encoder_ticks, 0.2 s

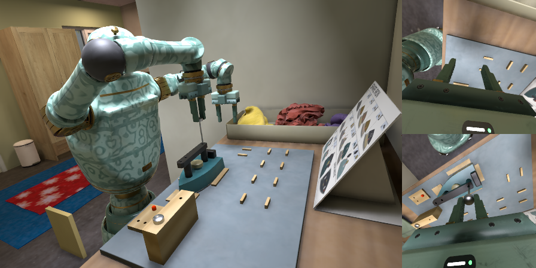R joints 131 11 -97 97 -96 104 -115, 439 9 1032, 0 0 -100, 25 97 0, 23. L joints 119 59 -98 122 137 -111 8, 439 251 952, -1 0 -100, 100 -1 -1, 60. Torso joints 225. Base. Camera 824 -659 1226, -48 82 -31, 88 46 -13
3540,2177,949,3152,959,3232,742,23,3405,2717,938,3435,3602,785,2143,60,225,0,0,2048

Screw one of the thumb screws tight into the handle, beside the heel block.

3539,2178,949,3155,958,3230,744,17,3405,2717,938,3435,3602,785,2143,60,225,0,0,2048
